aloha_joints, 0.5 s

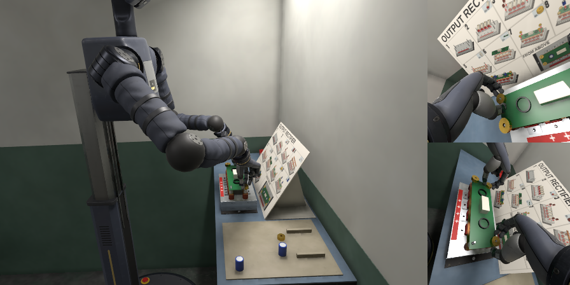R joints 47 35 -84 99 48 -40 8, 453 -33 958, 0 0 -100, 49 87 0, 30, tips 14 25 124, 24 69 126, 6 69 125, -10 40 66, -21 39 59. L joints 3 29 -36 113 -4 -75 56, 445 182 956, 0 0 -100, -98 -20 0, 22, tips 15 -28 124, 24 -65 125, 6 -66 126, -10 -41 66, -22 -39 60. Torso joints 924. Base. Camera 369 -1039 1475, -3 95 -32, 100 2 -4
[0.059, 0.515, -0.631, 1.974, -0.077, -1.306, 0.973, 0.23, 0.015, -0.028, 0.124, 0.024, -0.065, 0.125, 0.006, -0.066, 0.126, -0.010, -0.041, 0.066, -0.022, -0.039, 0.060, 0.828, 0.613, -1.468, 1.720, 0.830, -0.702, 0.138, 0.31, 0.014, 0.025, 0.124, 0.024, 0.069, 0.126, 0.006, 0.069, 0.125, -0.010, 0.040, 0.066, -0.021, 0.039, 0.059, 0.924, 0.000, 0.000, 0.000]

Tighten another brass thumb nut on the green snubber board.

[0.051, 0.491, -0.624, 1.970, -0.112, -1.334, 1.007, 0.05, 0.015, -0.037, 0.122, 0.023, -0.060, 0.124, 0.006, -0.059, 0.123, -0.010, -0.041, 0.064, -0.022, -0.040, 0.058, 0.827, 0.612, -1.467, 1.720, 0.829, -0.703, 0.139, 0.31, 0.014, 0.024, 0.124, 0.024, 0.069, 0.126, 0.007, 0.069, 0.125, -0.010, 0.040, 0.066, -0.021, 0.039, 0.059, 0.924, 0.000, 0.000, 0.000]
